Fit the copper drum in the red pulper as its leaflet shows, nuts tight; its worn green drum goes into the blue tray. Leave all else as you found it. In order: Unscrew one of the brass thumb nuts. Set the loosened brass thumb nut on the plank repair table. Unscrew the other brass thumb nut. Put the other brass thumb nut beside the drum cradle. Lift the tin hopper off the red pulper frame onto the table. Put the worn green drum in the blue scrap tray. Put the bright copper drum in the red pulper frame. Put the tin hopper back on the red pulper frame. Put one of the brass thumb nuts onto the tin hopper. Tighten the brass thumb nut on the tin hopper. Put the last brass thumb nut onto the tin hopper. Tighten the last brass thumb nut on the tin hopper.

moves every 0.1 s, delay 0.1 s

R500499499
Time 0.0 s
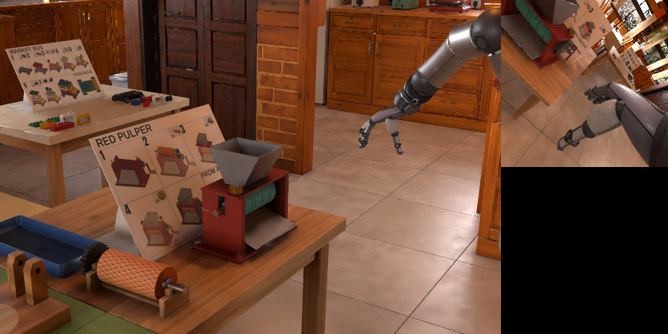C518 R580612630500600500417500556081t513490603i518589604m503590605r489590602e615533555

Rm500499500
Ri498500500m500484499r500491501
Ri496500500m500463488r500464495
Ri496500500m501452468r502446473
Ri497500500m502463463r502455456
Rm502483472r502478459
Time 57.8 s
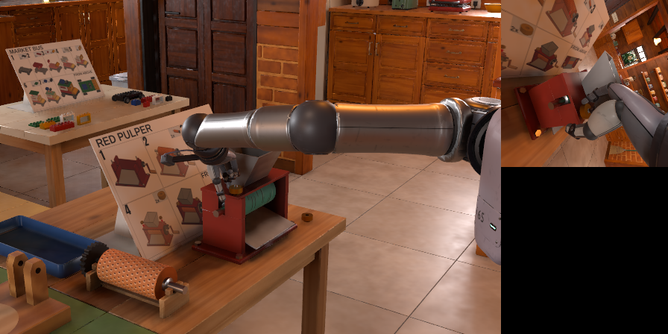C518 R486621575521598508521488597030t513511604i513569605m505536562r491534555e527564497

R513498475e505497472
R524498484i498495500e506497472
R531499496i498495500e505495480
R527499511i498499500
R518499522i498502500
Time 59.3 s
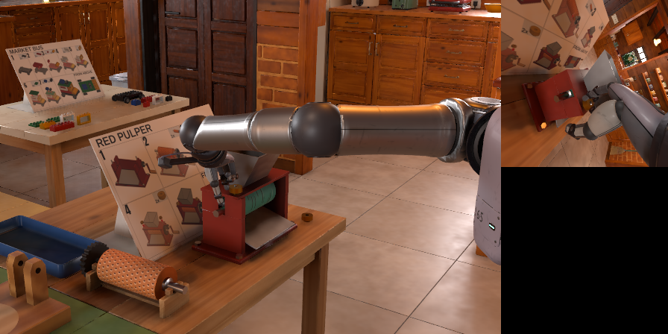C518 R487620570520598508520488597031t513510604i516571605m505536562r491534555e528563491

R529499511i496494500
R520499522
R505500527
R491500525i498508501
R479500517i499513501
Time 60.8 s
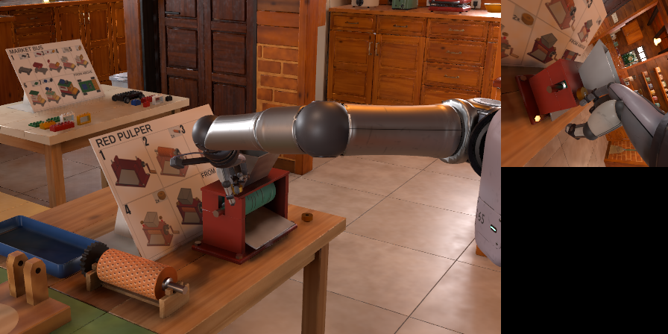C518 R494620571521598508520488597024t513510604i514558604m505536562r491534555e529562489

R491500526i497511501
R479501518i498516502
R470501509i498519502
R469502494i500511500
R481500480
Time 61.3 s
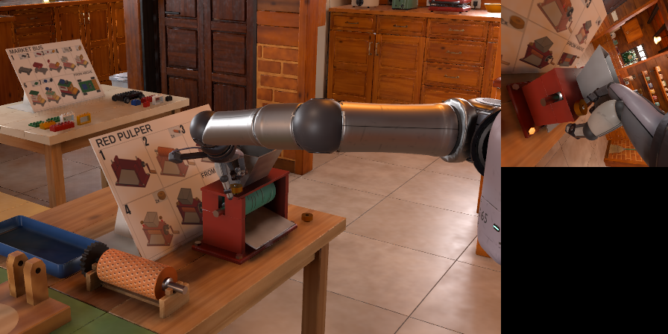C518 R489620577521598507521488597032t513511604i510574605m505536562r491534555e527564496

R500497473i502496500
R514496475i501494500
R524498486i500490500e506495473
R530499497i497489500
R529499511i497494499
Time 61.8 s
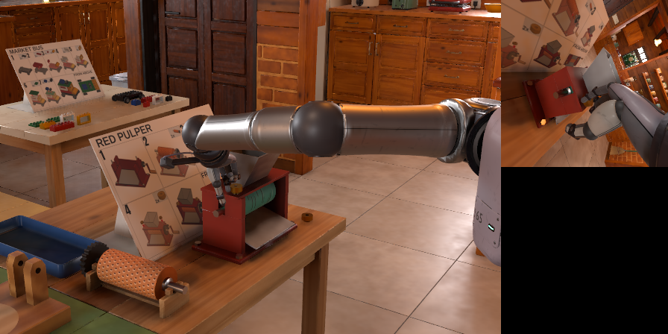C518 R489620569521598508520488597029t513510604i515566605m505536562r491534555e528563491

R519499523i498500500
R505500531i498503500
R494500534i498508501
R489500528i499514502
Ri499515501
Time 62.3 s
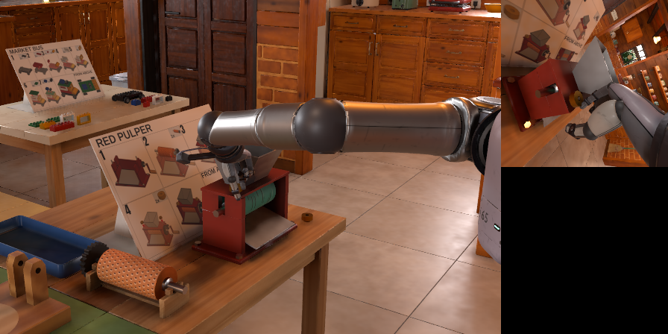C518 R494619578521598508521488597028t513511604i511565605m505536562r491534555e527563496

R494501508i501507500
Ri501501500
Ri501498500
hold
R500500499i500498500
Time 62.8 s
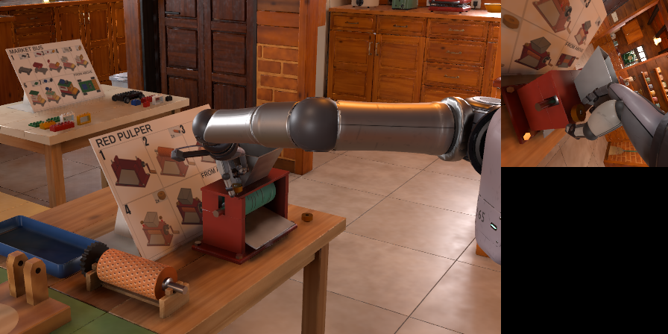C518 R492619581521597508521488597030t513510604i513569605m505536562r491534555e527563498

R495500495
R490499491
R487499489
R486499488
R488499483
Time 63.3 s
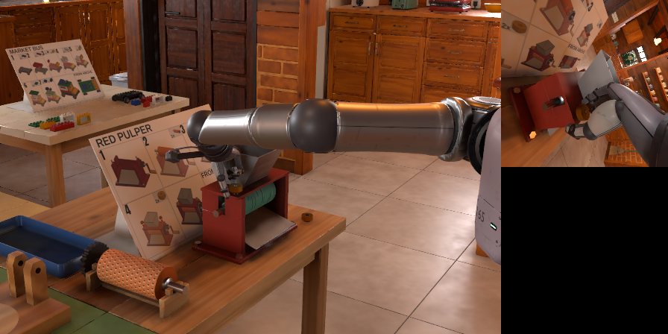C518 R488620578521597508521488597029t513510604i512568605m505536562r491534555e527564498

R492499477
R503498473
R513498475
R524498485i499496500
R529499498e505495481
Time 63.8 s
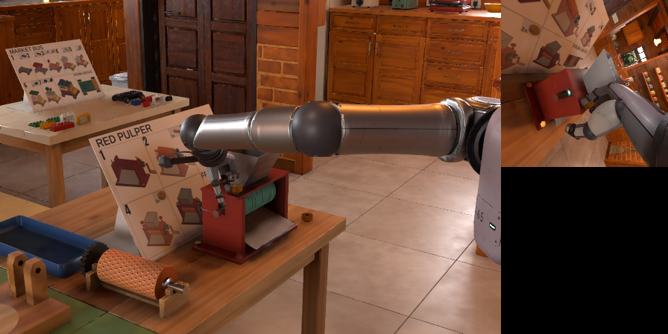C518 R489620569521598508521488597029t513510604i513566605m505536562r491534555e528563490

R524499512e502498494
R516500522i499503500
R503500530i500506500
R492499532
R488499525i501505500
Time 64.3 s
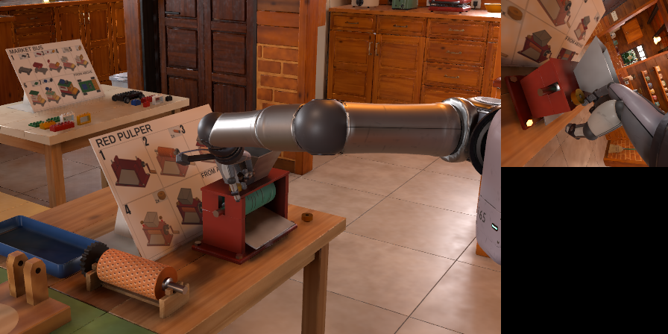C518 R494620577521598508521488597029t513510604i512568605m505536562r491534555e528563493

hold
Ri500499500
hold
hold
hold
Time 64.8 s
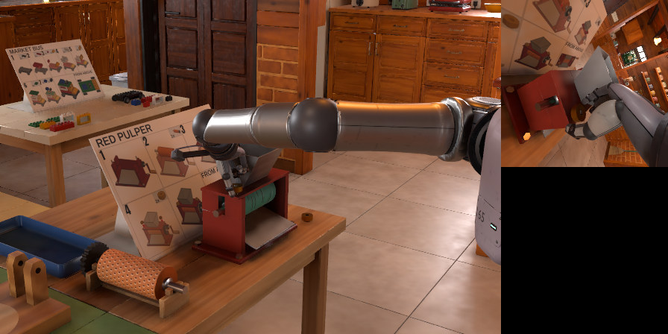C518 R492619581521597508521488597029t513510604i512568605m505536562r491534555e527563498

Rt499505500i500496500
Ri500495500
Ri500495500
Rt500504500i500495500
Rt500504500i500495500
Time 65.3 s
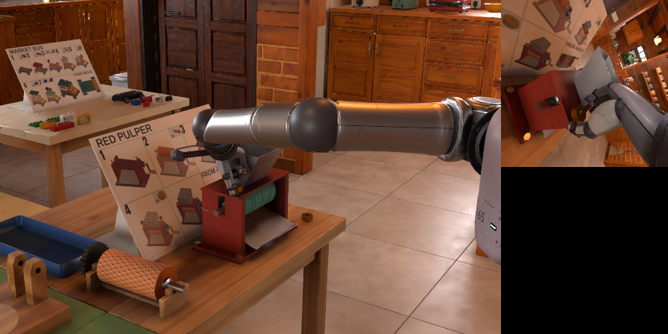C518 R492620581521597508521488597023t512515604i512563605m505536562r491534555e527563498

Ri500495500
Rt500504500i500495500
Rt500504500i500495500
Rt500504500i500497500
Rt500501500i500500499
Rt500506499i501492498m500500499r500500499
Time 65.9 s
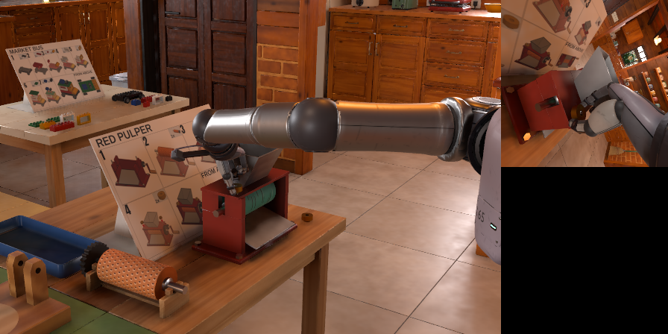C518 R492620581521597508521488597015t512520605i512558606m505536562r491534555e527563498

Rt501513497i502484496m500500497r500500497
Rt502519494i503479493
Rm500500497
Rt502520494i503480493m500500497r500500498
Rr500500498
Rm500500497r500500498
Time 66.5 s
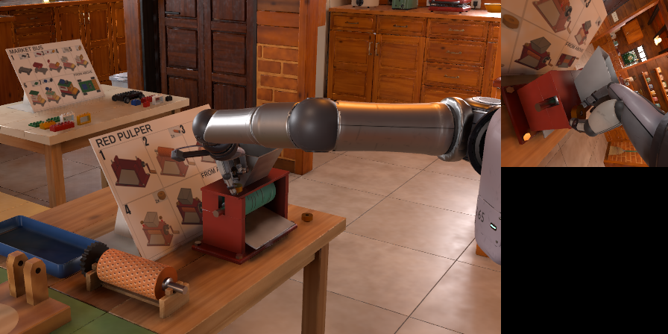C518 R492620581521597508521488597013t512521604i512556605m505537557r491534551e527563498

Rr500500498
hold
Rm500500498r500501498
hold
R501499499500496500500
R501499498500489500500m500501498r500501498
R501499498500482500500
R502499498500477500500
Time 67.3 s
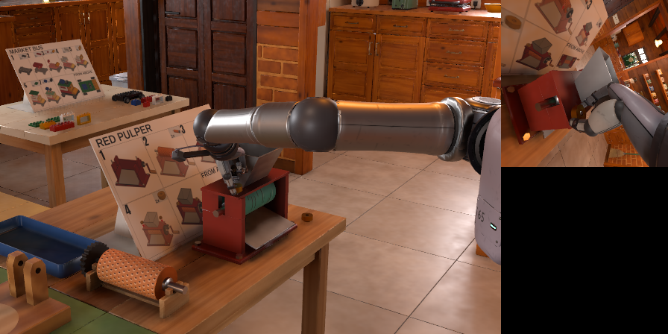C518 R492620581521597508517488598013t512521604i512556605m505537554r491535548e527563497

R502498498501476500500
R502498498501475500500
R501498498501477500500
R501498498500480500500
R501496498500485500500
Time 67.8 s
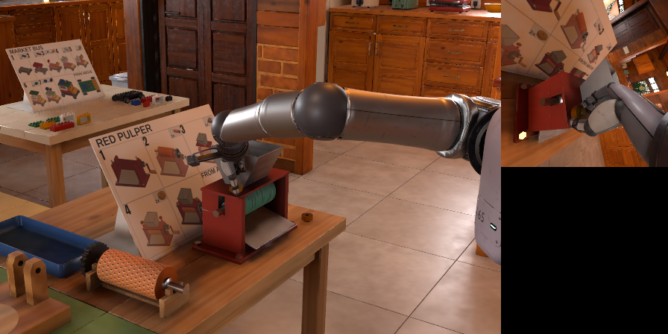C518 R492620581517597515483488598013t512521604i512556605m505538553r491536547e529554492

R502495499
R501495499
R501496499
hold
hold
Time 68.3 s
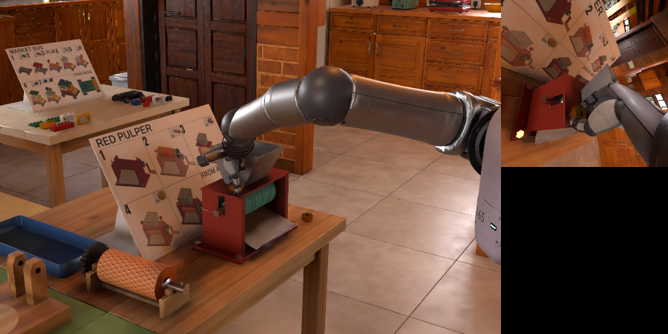C518 R492619580515597517473488596013t512521604i512556605m505538553r491536547e530550492

hold
hold
hold
Re501493504
Re503485508
Re504478514
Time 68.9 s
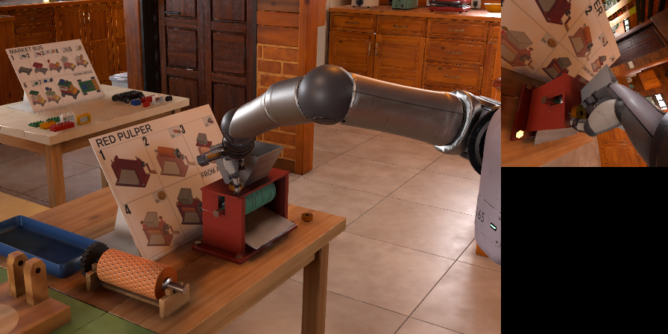C518 R492618580515597517473488596013t512521604i512556605m505538553r491536547e530550492

Re505477516
Re506476518
Re506478518
Re507479519
Re507480520
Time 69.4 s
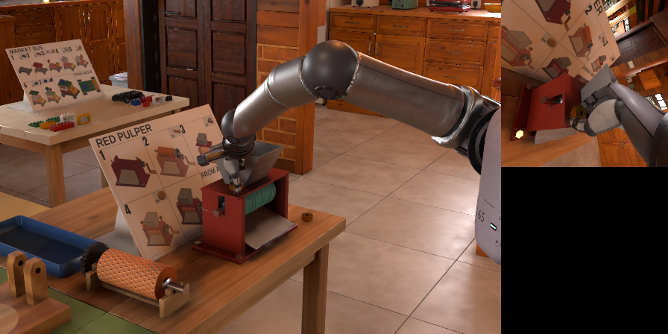C518 R492618581515597517473488596013t512521604i512556605m505538553r491536547e532541498

Re508481521
Re508482523
Re509483524
Re510483527
R501498499e511484529
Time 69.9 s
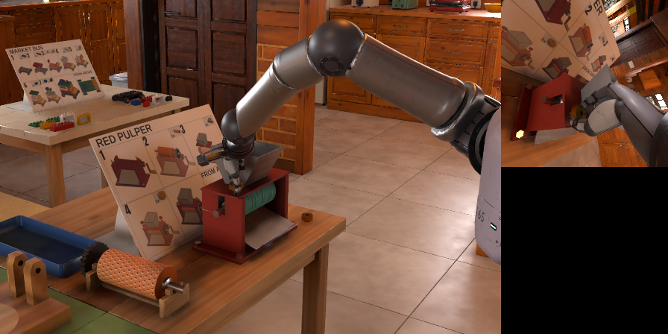C518 R492618580515597516473488596013t512521604i512556605m505538553r491536547e535533508

R501491499e513483524
R501482499
R501474499
R501469499
R501465499
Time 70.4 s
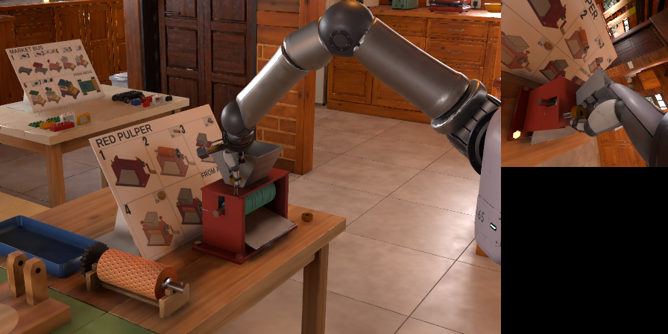C518 R492612580515597517473488596013t512521604i512556605m505538553r491536547e540526515

R501460498
R501449497500501500500
R500439496500502500500
R499431492500503500500e528473503
R498428488500504500500e527475501
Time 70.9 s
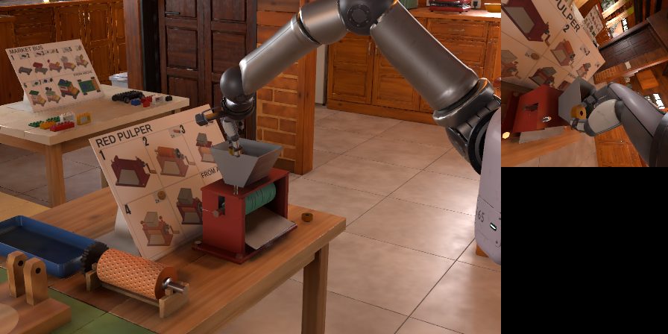C518 R492593580515597516475488596013t512521604i512556605m505538553r491536547e549517515

R496430478500505500500e522480495
R493434469500506500500
R489451454500508500500
R485469441500510500500
R482486432500512500500
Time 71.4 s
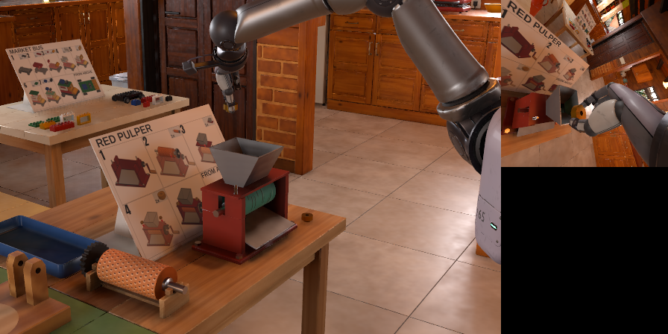C518 R488570567516598515483488598013t512521604i512556605m505538553r491536547e554511509

R481495428500512500500
R482506431500512500500
R483517436500511500500
R487535449500509499500e480523480
R491552462499506499500
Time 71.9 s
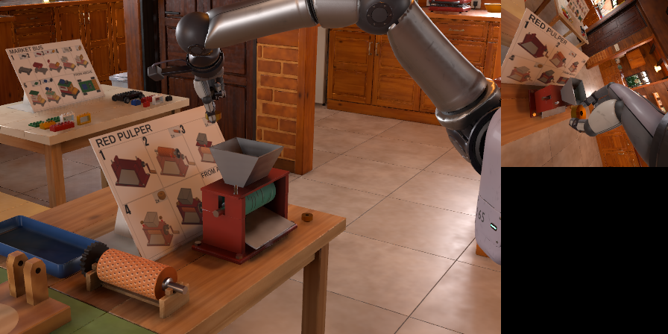C518 R481573541518598513499487599013t512521604i512556605m505538553r491536547e547518497

R494564474499505500500
R496570481499504500500
R497572485500503500500
R498573488500502500500
R499574491500502501500
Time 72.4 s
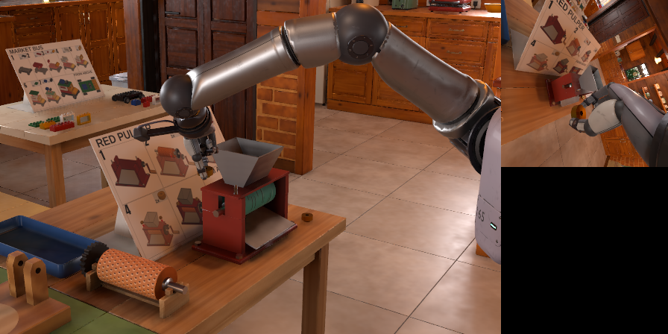C518 R479597533520597511504488599013t512521604i512556605m505538553r491536547e540527493

R500574494
R501574496
R501574497500501500500e481546503
R501572497
R501569497500501500500
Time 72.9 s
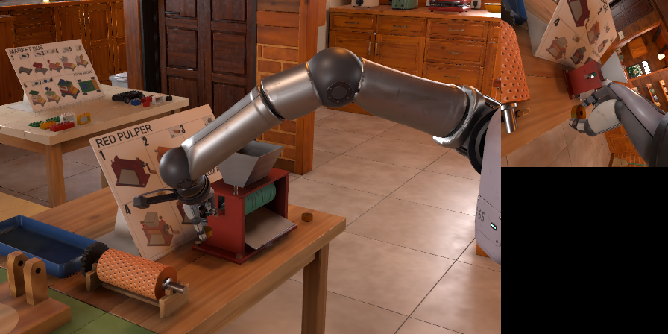C518 R478627531520597511506488599013t512521604i512556605m505538553r491536547e532543492

R501561498
R501553498
R501541499500501501500
R501531499
R501523499
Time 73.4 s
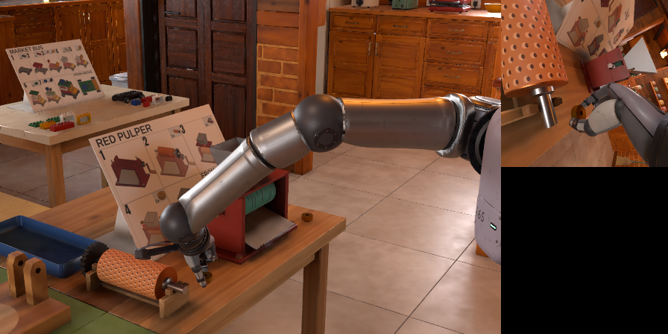C518 R478650531520597511507488599013t512521604i512556605m505538553r491536547e528564494

R501519499
R501517499
R501515499
R501511499
hold
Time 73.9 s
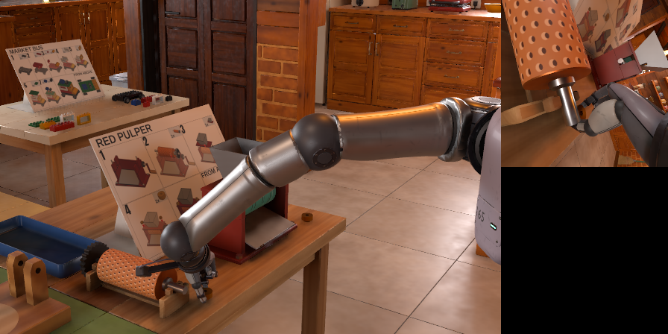C518 R478658531520597510507488599013t512521604i512556605m505538553r491536547e527570495

hold
hold
Rt501517495i503483495
Rt500507498i501493498
Rt500499500i500501500
Rt500498500i500502500
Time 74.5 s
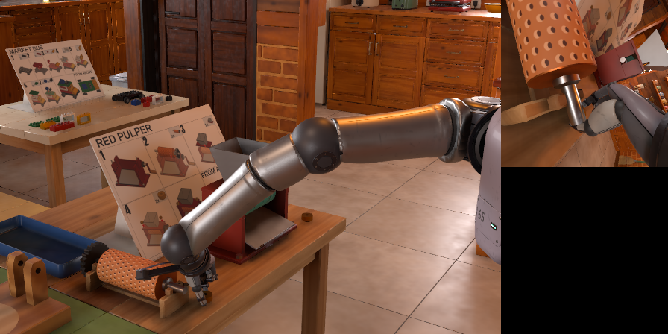C518 R478658531520598510507488599014t512521604i512556605m505538553r491536547e527571495

Rt500497500i500503500
Rt500496500i500503500
Rt500490500i500509500m500499504r500499503
Rt500489500m500500505r500498505
Rt501490500m500500505r500498506
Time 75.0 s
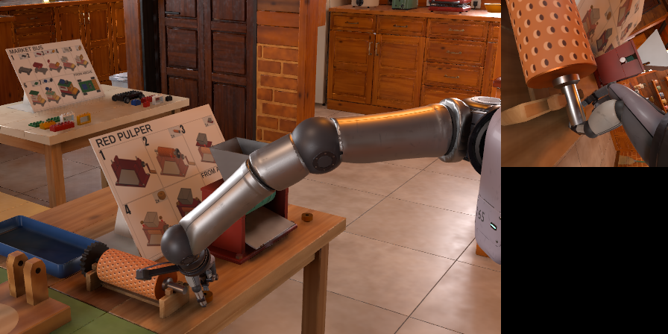C518 R478658531520598510507488599020t512517604i512562605m505537553r491536547e527571495

Rt501492500m500500505r500499505
Rm500500505r500500504
Rt501496500m500499504
Rt501498500
R501492500m500500501
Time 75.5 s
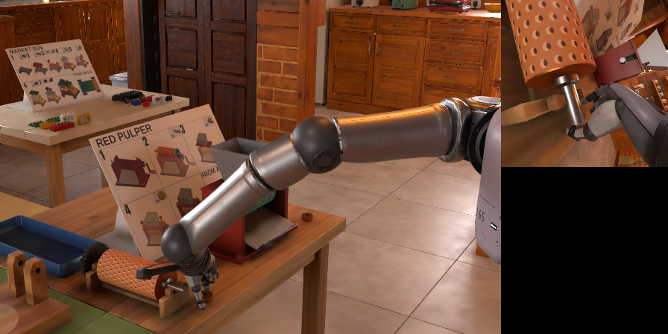C518 R478658531519598510507488599032t512508604i512568605m505537562r491534555e527571495

R501481500t502499501
R500468500t501502500
R501461499t500504500
R501467499
R501479499
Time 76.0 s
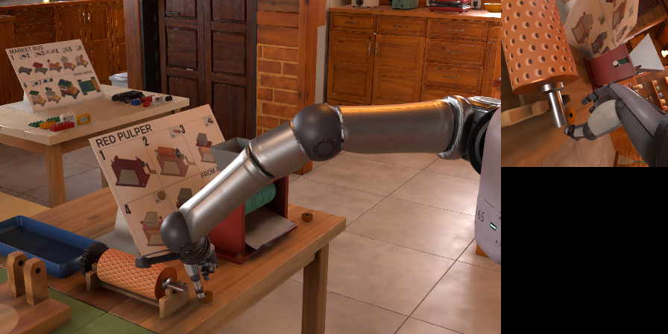C518 R478649531519598510507488599030t513509604i512568605m505537562r491534555e528561493

hold
hold
hold
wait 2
Rt499497501i501505501m499500507r500499503
Rt499489501i503513501m499506523r500497516
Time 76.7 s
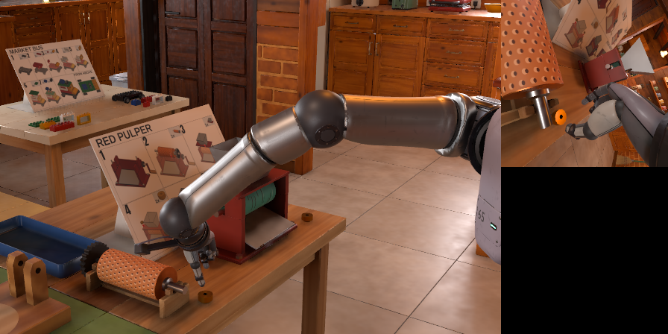C518 R478646531520598510507488599029t513510604i512568605m505537562r491534555e528560493

Rt500483500i504516500m498528539r498516539
Rt500483498i503515498m499548535r498544544
Rt500488498i502510498m500548520r498557530
Ri502505498m499527504
Rm500513499r500519499
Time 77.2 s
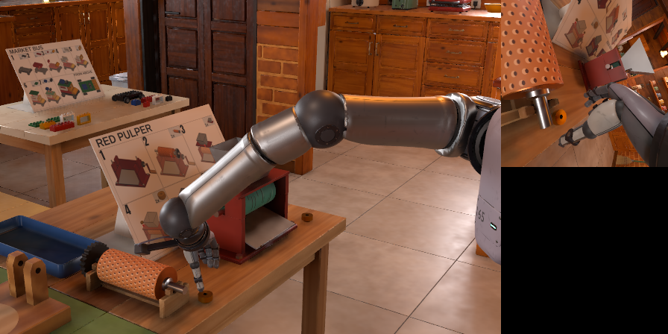C518 R478646531520598510507488599081t512491604i516588604m504583606r489577604e528560493

Rm500504500r500507499
R501493500t500506501i500495500m500493500r500494499
R501479501t500515501i500490500m500487500r500489500
R502461501500501500500t500516501
R502444502501502501500t500513500m500488500r500488500e509459500
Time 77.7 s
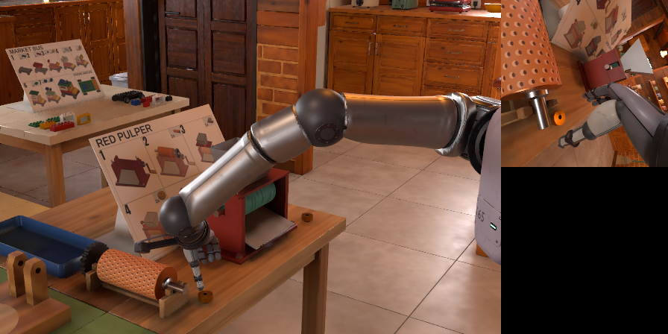C518 R478644531520598510507488599074t512495604i517581607m504581605r489582602e528558493

R503433504501503501500t500512500i500493499m500488500r500489500
R503427506501503501500t500514500i500489500m500488500r500489500
R504426510501504501500t500513500i500489500m500488500r500488500
R505427517501506501500i500488500m500495500r500493500
R506431525502508502500t500503500i500495500m500495500r500495500
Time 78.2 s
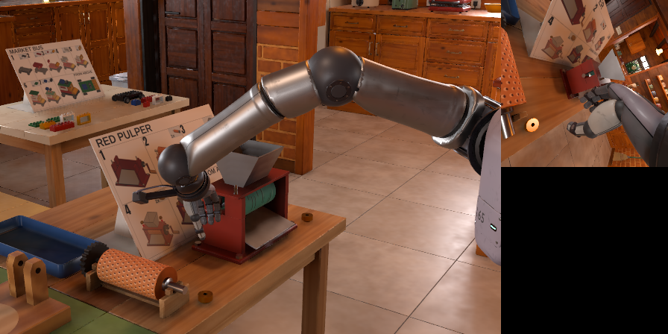C518 R478617533518598511511487599033t512518605i517565606m504562605r489563602e534538493

R508439537502510503500t500502500i500494500m500496500r500496500
R510452548503512503500t501503499i500498499m500498500
R512470559503513504500t500501500i500497500m500499500
R513484566504514504500t501505499i500496499m500499500e498498535
R514494571504515504500t500499500i500499500
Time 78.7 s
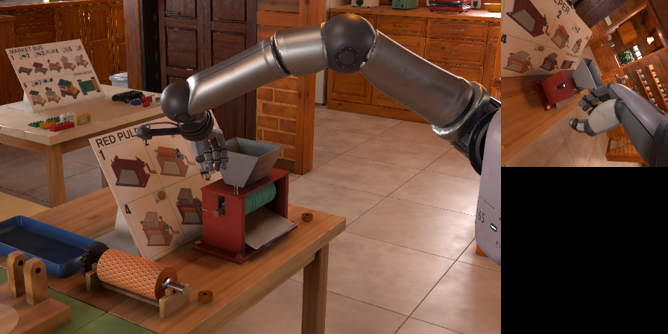C518 R482597550516598511526485595024t513521604i517558605m504559605r489558602e537531502

R514498573504515504500
R514500573505515504500
R514500569505514504500
R513501563505514503500
R511502555505513503500
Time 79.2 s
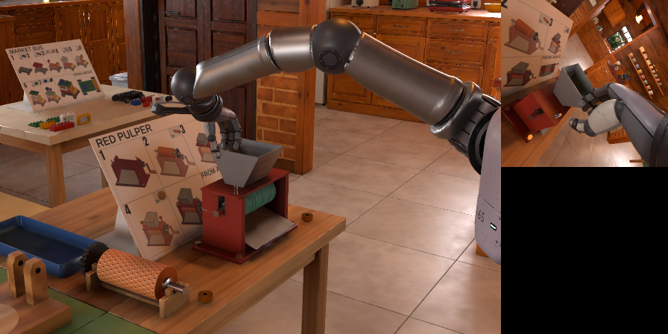C518 R487597579513598513546482587024t513521604i517557605m504557605r489558602e534537518

R509506544505512503500
R507508531504511503500
R505506517503507502500
hold
hold
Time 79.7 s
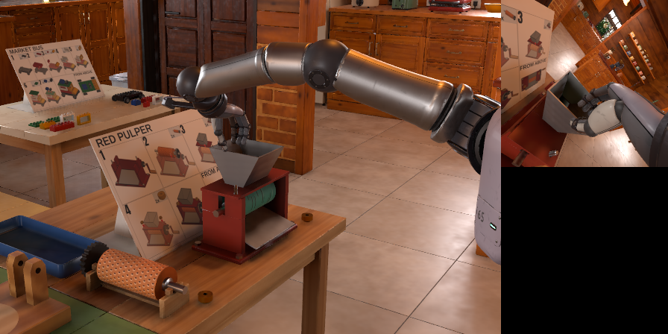C518 R489599594512598516559480578024t513521604i517557605m504557605r489558602e533545527

hold
hold
R501511500
R501524501
R502535501
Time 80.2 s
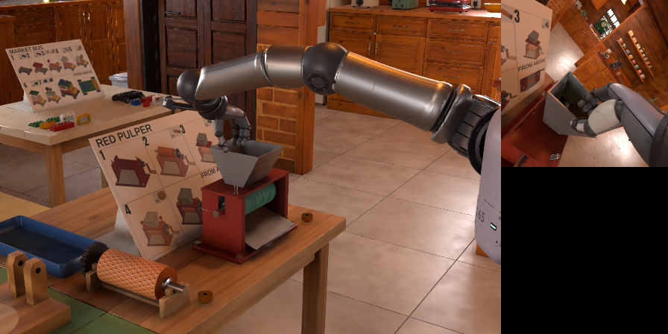C518 R490602594512598517559479578024t513521604i517557605m504557605r489558602e533547527

R502539501
R502535500
R502530500
R501523500
R501518500
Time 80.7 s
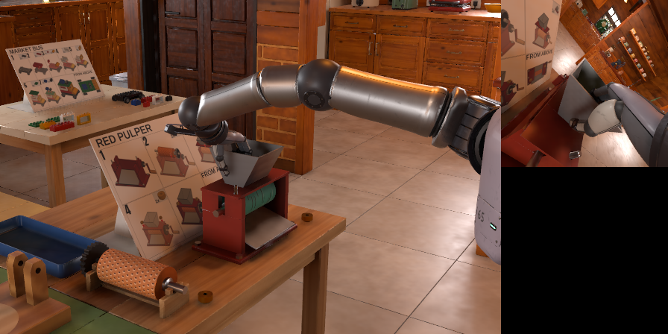C518 R490616595512598517559479578024t513521604i517557605m504557605r489558602e531554528

R501514499
R502511499
R502507499
hold
hold
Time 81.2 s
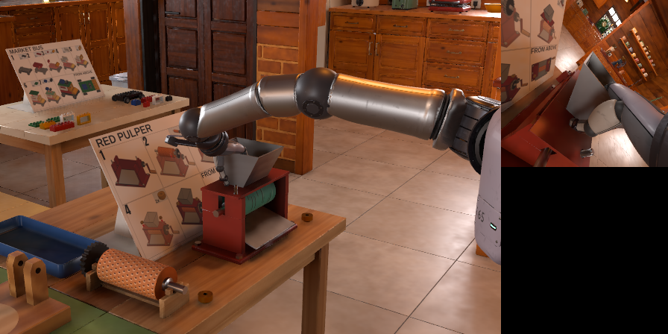C518 R490620595512598517559479578024t513521604i517557605m504557605r489558602e531557528

R501501499500500499500
hold
hold
hold
Rt500503500i500497500m500496500r500495500
Ri500496500m500495500r500494500
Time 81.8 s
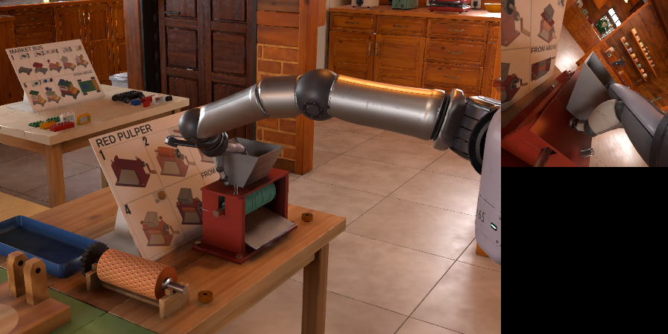C518 R490620595513598517559479578024t513521604i517557605m504557605r489558602e531558528

Rt500503500r500494500
Rt500503500i500496500m500495500r500494500
Rt500503500i500496500m500495500r500494500
Ri500496500m500495500r500494500
Rt500503500i500496500m500495500r500494500
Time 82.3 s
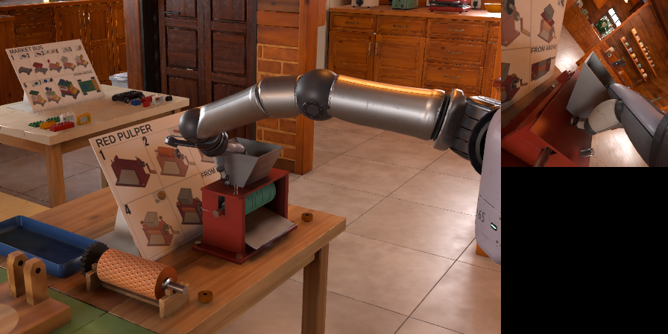C518 R490620595513598517559479578013t513525604i517551605m504550605r489548603e531558528

Rt500503500i500496500m500495500r500499499
Rt500504500i500496500m500495500
Ri500495500m499500500
Rt500504500i500495500m500500499
Rt500504500
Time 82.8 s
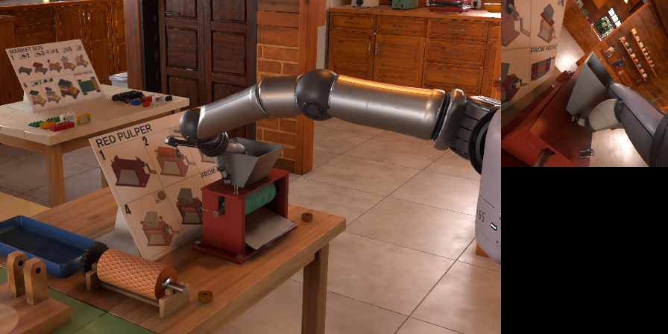C518 R490620595513598517559479578004t513530604i517546606m503546606r489548602e531558528

Ri500500499
Rt500504500i500500499
Rt500507498i500493498m500497499
Rt503524488i499482493m500492496r501496499
Rt506537475i497473486m501487493r501494497
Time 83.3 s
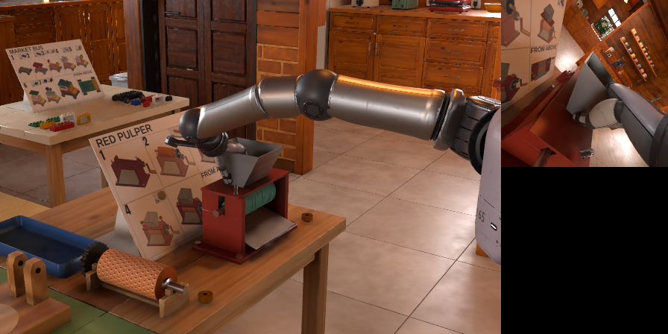C518 R490620595513598517559479578000t513533604i518545606m504546605r489548602e531558528

Rt507539470i497471482m501486492r501493497
Rt507539471i498470482m500486492r501493497
Ri497475486m498495498r500504500
Rm503502500r500507500
Rm503503500r500510499
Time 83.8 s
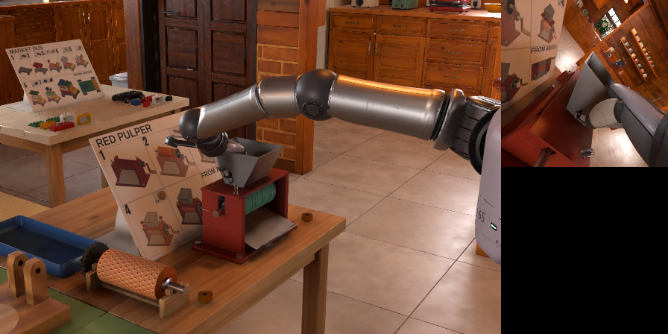C518 R490620595513598517558479578000t513536603i518544606m504546605r490548602e531558528

Ri497474485m504502499r500505500
Rm502500498r500499500
Rt507536472m501497498r500496501
hold
hold
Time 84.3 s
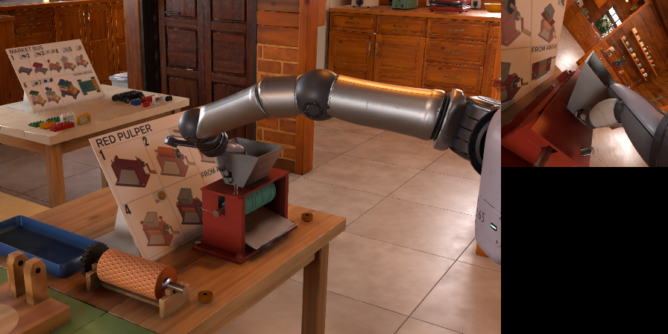C518 R490620594513598517559479578000t513537603i518545606m508548604r490552602e531558528

R501500501501500500500m497496501r500498500
Rm496494501
Rm496492501
Rm498491498
Rm499491496
